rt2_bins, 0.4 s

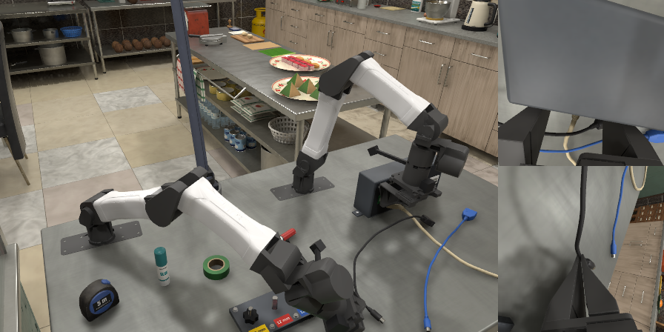R 513 177 20, 21 78 -59, 26 54 80, 3. L 285 445 62, -4 -2 -100, -10 99 -2, 68. Camera 942 -262 679, -79 34 -50, 39 92 0

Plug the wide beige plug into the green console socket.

0 120 143 126 98 91 122 193 135 130 148 129 126 135 24
